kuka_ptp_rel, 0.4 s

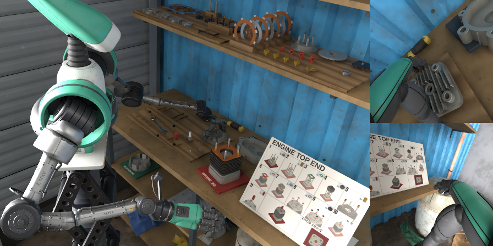R joints -42 36 9 129 -3 -25 67, 383 -293 165, 51 29 -81, 84 -38 39, 96, tips 15 -21 118, 21 115 119, 4 116 120, -12 116 116, -28 111 97. L joints 29 28 -23 58 6 -52 50, 575 404 28, 0 3 -100, -82 -57 -2, 96, tips 15 22 118, 21 -116 119, 4 -116 119, -12 -117 116, -28 -114 95. Torso joints 446. Base. Camera 184 -1098 1038, 13 84 -52, 99 -12 5

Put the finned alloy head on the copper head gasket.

R: GRIP(95.6)
L: PTP_REL {A1 0.19, A2 -0.35, A3 -0.12, A4 -1.08, A5 -0.26, A6 0.79, A7 0.10}
L: SET_index({index_x 0.0, index_y -0.1, index_z -1.0})
